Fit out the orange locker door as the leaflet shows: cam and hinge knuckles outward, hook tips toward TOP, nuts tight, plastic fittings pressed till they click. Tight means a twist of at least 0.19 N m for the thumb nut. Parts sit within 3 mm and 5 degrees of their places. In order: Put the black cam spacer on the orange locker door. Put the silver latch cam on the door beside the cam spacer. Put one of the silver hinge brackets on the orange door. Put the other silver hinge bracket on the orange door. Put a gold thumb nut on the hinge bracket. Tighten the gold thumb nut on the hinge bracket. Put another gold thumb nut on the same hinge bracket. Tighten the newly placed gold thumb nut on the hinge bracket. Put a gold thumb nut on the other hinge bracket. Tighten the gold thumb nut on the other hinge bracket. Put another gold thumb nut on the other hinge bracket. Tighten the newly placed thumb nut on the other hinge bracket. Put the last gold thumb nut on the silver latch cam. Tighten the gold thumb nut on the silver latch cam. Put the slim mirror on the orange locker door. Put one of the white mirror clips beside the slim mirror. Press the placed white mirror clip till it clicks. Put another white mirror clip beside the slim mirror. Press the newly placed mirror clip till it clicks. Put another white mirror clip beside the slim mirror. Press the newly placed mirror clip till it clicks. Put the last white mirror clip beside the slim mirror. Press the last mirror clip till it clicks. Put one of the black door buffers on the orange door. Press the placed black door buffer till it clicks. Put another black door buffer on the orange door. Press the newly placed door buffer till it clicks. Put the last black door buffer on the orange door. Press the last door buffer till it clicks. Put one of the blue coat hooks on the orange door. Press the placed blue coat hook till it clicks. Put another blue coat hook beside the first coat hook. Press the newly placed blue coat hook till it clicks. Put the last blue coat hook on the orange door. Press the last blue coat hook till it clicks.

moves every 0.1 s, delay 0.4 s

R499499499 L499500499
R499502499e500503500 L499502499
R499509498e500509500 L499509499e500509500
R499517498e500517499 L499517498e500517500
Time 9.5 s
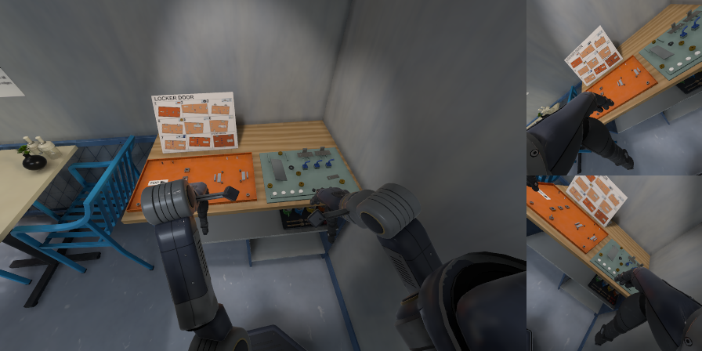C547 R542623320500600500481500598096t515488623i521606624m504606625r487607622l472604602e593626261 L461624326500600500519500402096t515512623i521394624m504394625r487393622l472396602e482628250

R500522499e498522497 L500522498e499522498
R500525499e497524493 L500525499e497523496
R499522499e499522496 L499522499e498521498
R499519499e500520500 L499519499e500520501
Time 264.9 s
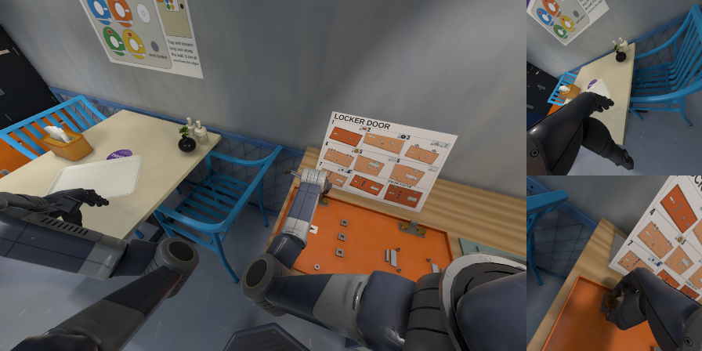C547 R552664371500600500556500583013t515527624i516566625m507545562r490543556l478542551e506617278 L396615313499600500519500402096t515512623i521394624m504394625r487393622l472396602e453615285

Rt500499500m500500506r500498506l501499505
Rr500498505
Rr500499505l500500503
R500499499500492500500t500507500i500493500m499500504l500499503
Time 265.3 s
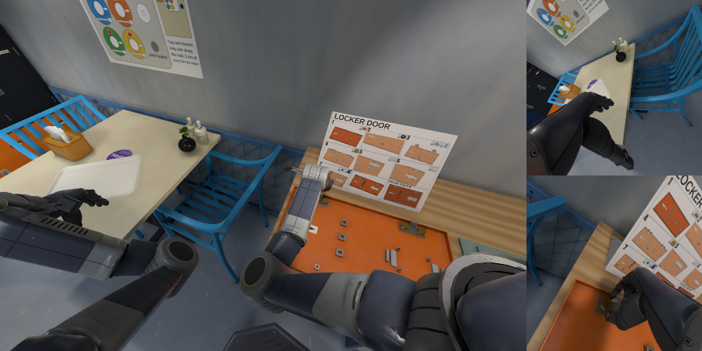C547 R552660371500600500556500583014t515527624i516567625m507544567r490542560l478540554e505616278 L396615313499600500519500402096t515512623i521394624m504394625r487393622l472396602e453615285

R500499499500474500500t500501500i500498500
R501499499500460500500i500499500
R501499500500454500500t500503500i500495500e525512512
R501500500501453501500t500503500i500495500
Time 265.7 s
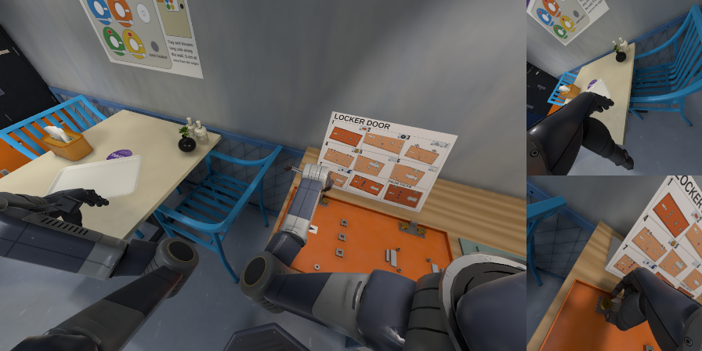C547 R552660371500600500555500584015t515526624i515568625m507544571r490540565l478539558e505616278 L396615313499600500519500402096t515512623i521394624m504394625r487393622l472396602e453615285

R500500500501453501500t500504500i500495500
R500499499500452501500t500503500i500497500e528496531
R500499499500452501500t500503500
R500499500501453501500t500499500
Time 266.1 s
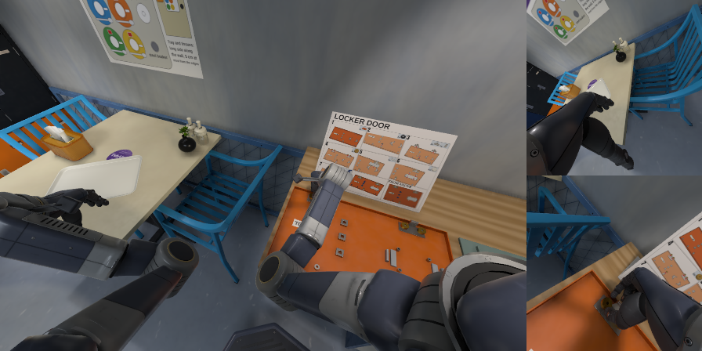C547 R552660371501600499498501600008t515530624i515563626m506543574r490540566l478539559e513621281 L396615313499600500519500402096t515512623i521394624m504394625r487393622l472396602e453615285

R501499499500453500500t500505499i501493498m500500499r500500499l501500499e531484533
R501499499500453500500t500499500i500499499m500500501r499500500l501500500
R500499499500453501500t501505499i501495498m500500499r500500499l500501499
R500501498500461501500t501509497i501492497m500500497r500500497l500501498
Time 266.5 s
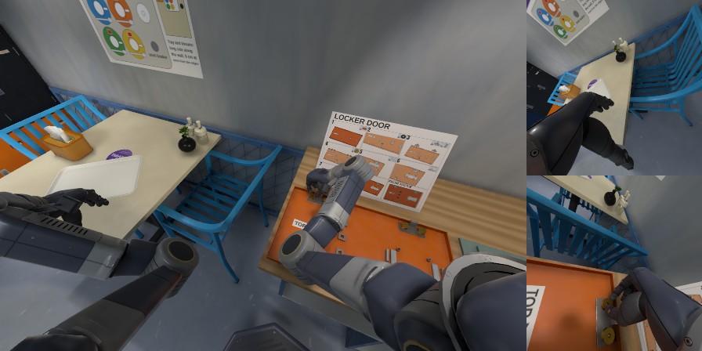C547 R551660371500600500426500567003t515533624i516559626m506544574r490540566l478539559e529619296 L396615313499600500519500402096t515512623i521394624m504394625r487393622l472396602e453615285

R501507498501480500500t501512496i502489496l501500497
R500511498501504500500m500500497r500500497l501501497
R499507498500531500500t500502500i500499500m500500497r500500497e479515483
R498505498499551500500i500498500m500500497r500500497l500500498e464522471
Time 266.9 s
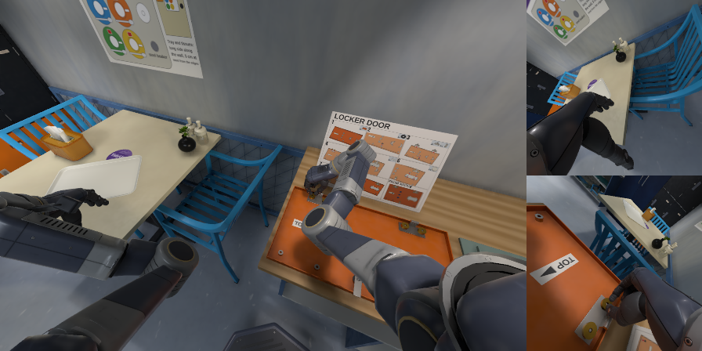C547 R552660371500600500400500505000t516538623i517552623m506544573r490540565l479539558e543611308 L396615313499600500519500402096t515512623i521394624m504394625r487393622l472396602e453615285

R499506498499558500500t502508498i501493498m500500497r500500497l500500498e461524462
R500506498500559500500t502508498i501494498m500500497l500500498e462521458
R500506498500559500500t502505499i501496499m500500497r500501497l500501498e463517457
R500506498500558501500t502503500i500501500m500500497r500501498e465511459
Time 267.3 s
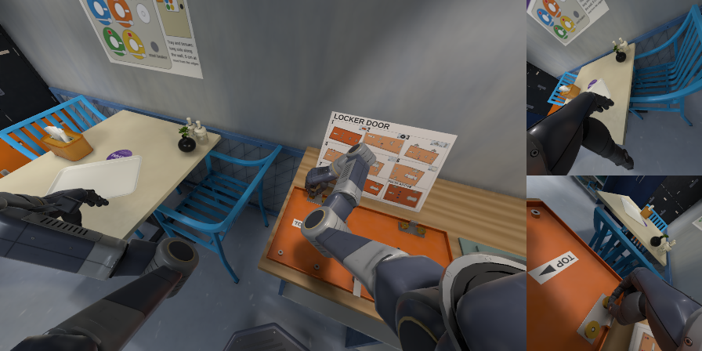C547 R552662372500600500409500542000t514539623i517551623m506544569r490540561l479540555e535616302 L396615313499600500519500402096t515512623i521394624m504394625r487393622l472396602e453615286

R500506498500556501500t502501500i500502500m500501498r500501499e467502465
R500506498500554500500i499503500m500500501r499501501l500500501e468493475
R500506499500550500500t501499501i499503501m500500503r500501502e469486485
R501506499500547500500t501498501i499503501m500499504r500500503l500499502
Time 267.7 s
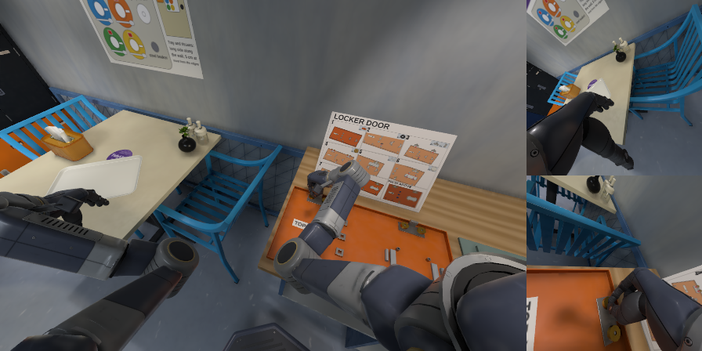C547 R552661372500600500464500593000t514539623i517550624m506544565r490541558l479541553e523622289 L396615314499600500519500402096t515512623i521394624m504394625r487393622l472396602e453615286

R501502499500536499500t502500500i500501500m500500502r500500502
R501498500500517499500t502499500
R501495500501505500500i500502501l501500501
Rt501501500i500499500m500500501
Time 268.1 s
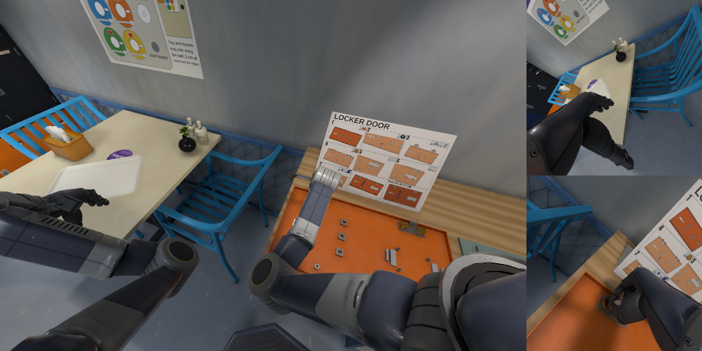C547 R552662372499600500540500592000t513540623i517552624m506544566r490542559l478541553e509619279 L396615314500600500519500402096t515512623i521394624m504394625r487393622l472396602e453615286

R501497498t500497502i499505502m500500503r500500503l500499503
hold
Rt500497501i499504501m500500502
Rm500500502r500500502l501500502
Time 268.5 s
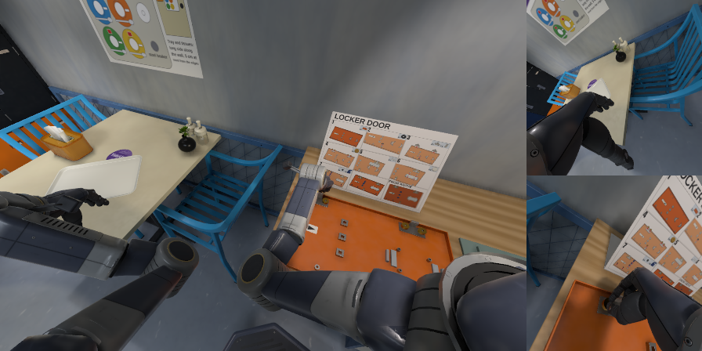C547 R552661371500600500561500580000t515539623i517554624m506544568r490541561l479540555e504614279 L396615313499600500519500402096t515512623i521394624m504394625r487393622l472396602e453615285

Rm500500502
R501500499500486500500m500500502l501500502
R501500499500468500500m500500502r500499501l500500501
R502499499500458500500
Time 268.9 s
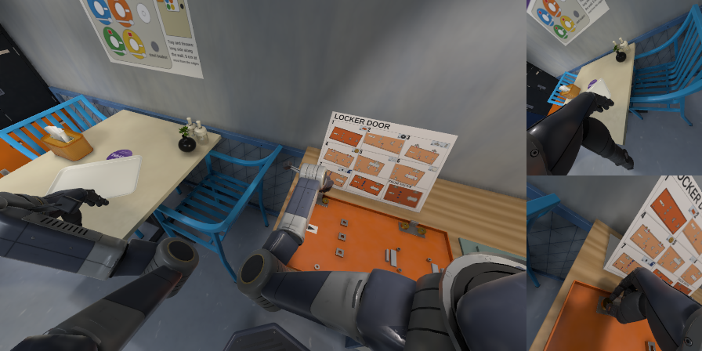C547 R552660371500600500561500579000t515536625i516558626m506544571r490541563l478539558e504614279 L396615313499600500519500402096t515512623i521394624m504394625r487393622l472396602e453615285

R501499499500452500500r500499501
R500500500500448501500e532509522
R500500500500445501500
R500499499501443501500e536494538
